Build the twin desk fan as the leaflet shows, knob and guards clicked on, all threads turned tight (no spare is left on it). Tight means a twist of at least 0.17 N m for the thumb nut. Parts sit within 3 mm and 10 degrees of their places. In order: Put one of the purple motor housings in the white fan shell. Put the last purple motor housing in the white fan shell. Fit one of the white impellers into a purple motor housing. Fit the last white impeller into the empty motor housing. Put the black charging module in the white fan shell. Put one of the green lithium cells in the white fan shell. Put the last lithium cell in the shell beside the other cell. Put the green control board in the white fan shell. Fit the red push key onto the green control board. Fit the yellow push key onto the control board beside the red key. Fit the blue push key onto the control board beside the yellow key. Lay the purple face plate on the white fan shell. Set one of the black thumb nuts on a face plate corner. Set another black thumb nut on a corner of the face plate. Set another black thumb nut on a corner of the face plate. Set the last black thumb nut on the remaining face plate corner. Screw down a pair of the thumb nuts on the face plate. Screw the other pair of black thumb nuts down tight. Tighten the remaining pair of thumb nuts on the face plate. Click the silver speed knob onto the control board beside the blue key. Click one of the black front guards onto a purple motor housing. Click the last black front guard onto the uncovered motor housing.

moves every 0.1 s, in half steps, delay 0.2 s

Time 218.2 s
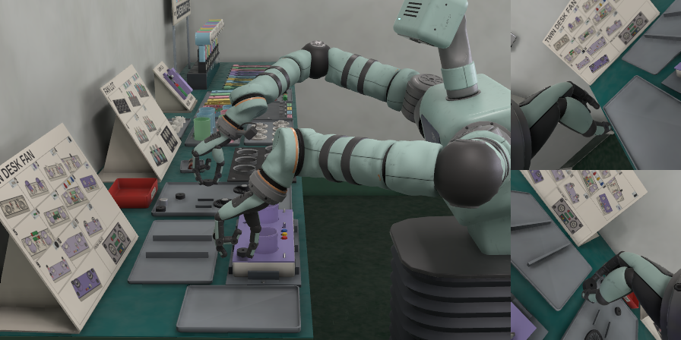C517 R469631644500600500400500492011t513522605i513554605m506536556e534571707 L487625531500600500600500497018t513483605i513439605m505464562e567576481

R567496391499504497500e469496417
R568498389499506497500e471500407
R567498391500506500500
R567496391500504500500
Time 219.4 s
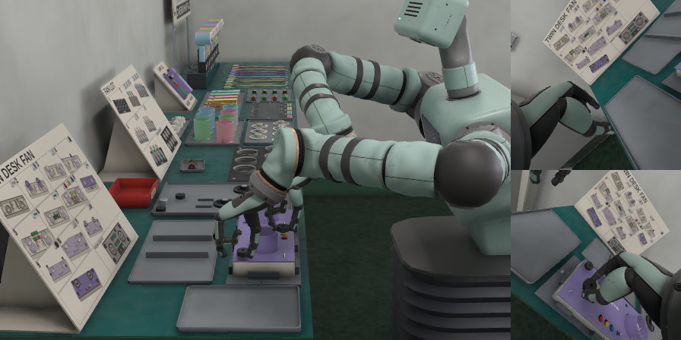C517 R508633577500600501400500504011t513522605i513554605m506536556e527567647 L487625531500600500600500497018t513483605i513439605m505464562e567576481

R501518503
hold
hold
R504496502 L504496502
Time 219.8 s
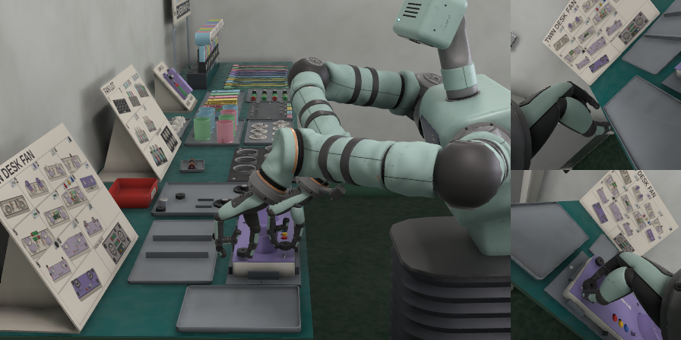C517 R508641576501600500400501504011t513522605i513554605m506536556e526572646 L487626531500600500600500497018t513483605i513439605m505464562e567577481

hold
hold
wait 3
R500496504
Rt500508498i501493499m500501499
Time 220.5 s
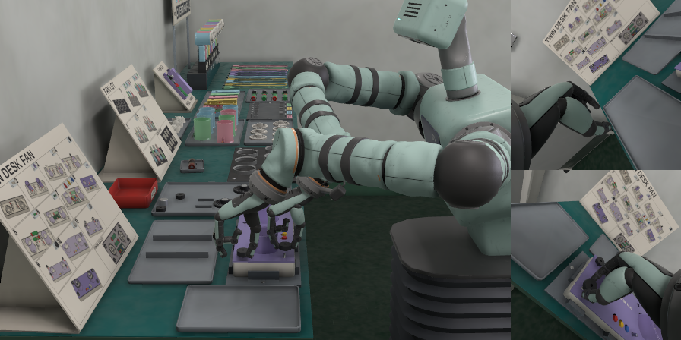C517 R509641576500600500400500504011t513522605i513554605m506536556e526572646 L487625531500600500600500497018t513483605i513439605m505464562e567576481

hold
hold
hold
hold
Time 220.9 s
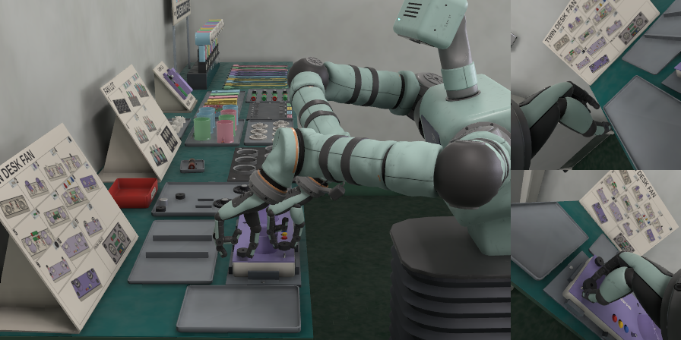C517 R508641576500600500400500504011t513523605i513554606m506537555e525572646 L487625531500600500600500497018t513483605i513439605m505464562e567576481

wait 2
R502498501
R502500501501500503500
R502508501
R504512502
R503512504
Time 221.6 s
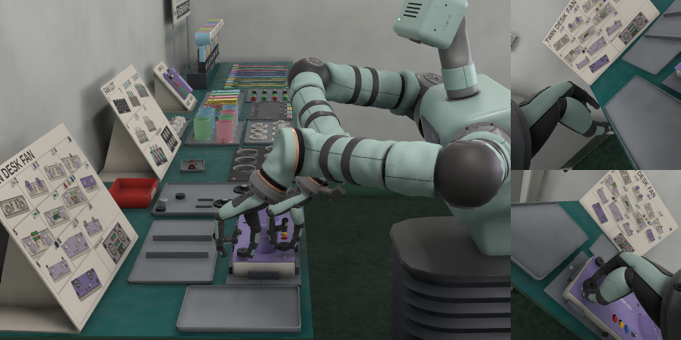C517 R508641576499600500400499504011t513523605i513554606m506537555e526573645 L487625531500600500600500497018t513483605i513439605m505464562e567576481

R501508503
hold
hold
R503498504
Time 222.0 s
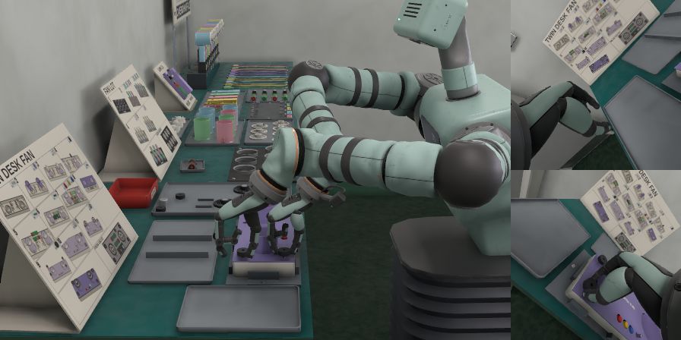C517 R508644576499600500400499504011t513523605i513554606m506537555e525574645 L487625531500600500600500497018t513483605i513439605m505464562e567576481

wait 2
Rt500505499i501494499
Rt500502500i500498500
Rt500499500i500501500
Rt500499500
Rt500498500i500502500
R502498501t500497500i500502500
Rt500495500i500507499m500500501
Rt500496500i500505499m500499503
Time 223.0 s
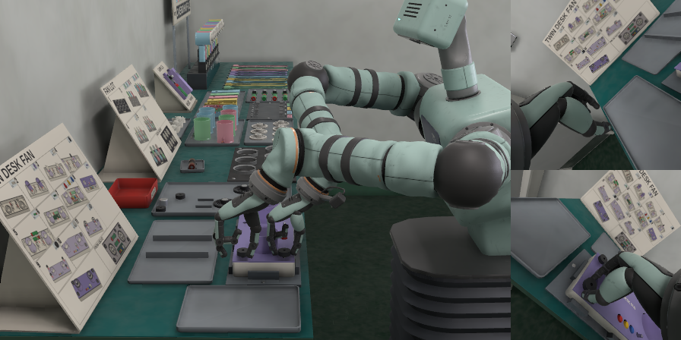C517 R508644576499600500400499504014t513520605i513557606m506537555e525574645 L487625531500600500600500497018t513483605i513439605m505464562e567576481

Rt500499500i500503499m500500505
Rm500500505
Ri500499500
Rm500500502
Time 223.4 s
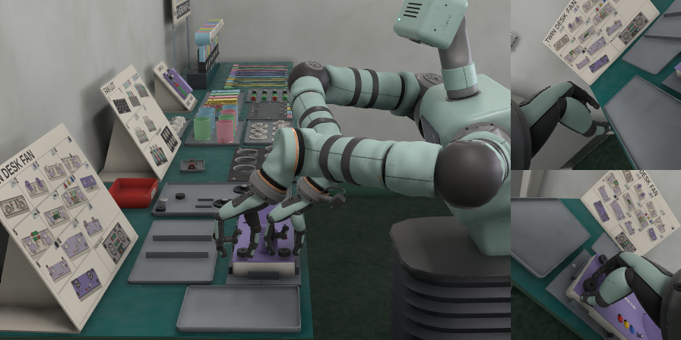C517 R508644576499600500400499504019t513517605i513561605m506537559e525574645 L487625531500600500600500497018t513483605i513439605m505464562e567576481

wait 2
R501482503
R501462503
R502444505
R498434513
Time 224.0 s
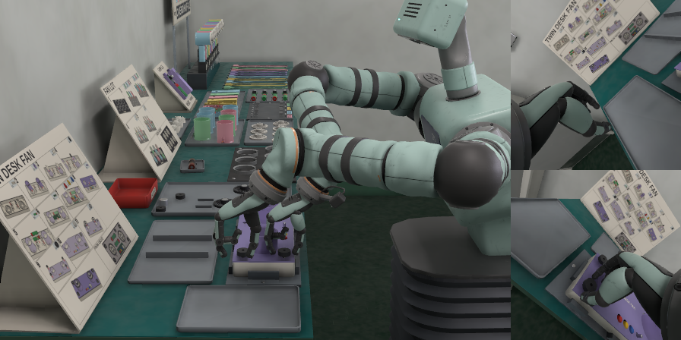C517 R508642576499600500400499504019t513518605i513561605m506537562e526572646 L487625531500600500600500497018t513483605i513439605m505464562e567576481

R484450535500504500500
R469472561500506500500t500499500i500501500
R455488585500508500500e486500576
R448496601501508498500e487508592
